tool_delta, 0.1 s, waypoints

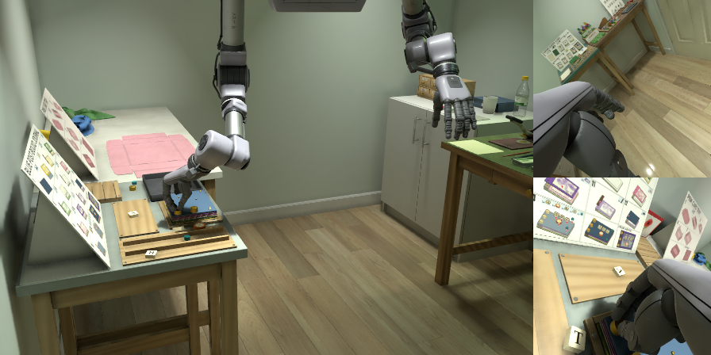R -246 546 1292, -8 100 5, -87 -10 48, 0, tips 6 41 121, 21 51 122, 5 61 124, -12 42 56, -28 40 51. L 464 329 1311, 0 100 0, -8 0 100, 96, tips 15 12 123, 26 -105 124, 5 -106 125, -16 -106 122, -40 -102 103. Base. Camera 595, 0 33 94, 100 0 0

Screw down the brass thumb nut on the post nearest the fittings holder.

R493499502501500500499t509509497i500503500m500494497r500498505l500498505 L498501500500500500500 B500500500
